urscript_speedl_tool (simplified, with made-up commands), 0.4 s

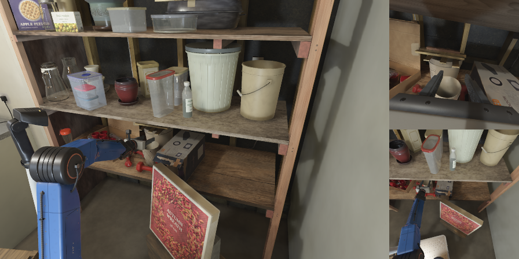R -318 734 1258, 33 27 90, 94 -1 -34, 68. Camera 1567, -1 47 88, 100 1 0

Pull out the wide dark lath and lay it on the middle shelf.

speedl(in_tool([0.003, 0.007, 0.105, 0.00, -0.01, 0.00]), a=5)
rq_move(119)
